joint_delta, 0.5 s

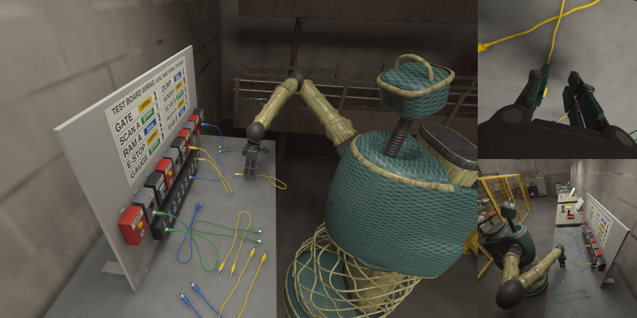R joints 132 56 49 132 -80 -71 68, 559 -235 63, 7 0 -100, 2 100 0, 34. Torso joints 487. Base. Camera 539 746 831, 6 -81 -58, -100 -10 2

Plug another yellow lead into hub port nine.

R497489498473509503479500 B500500500
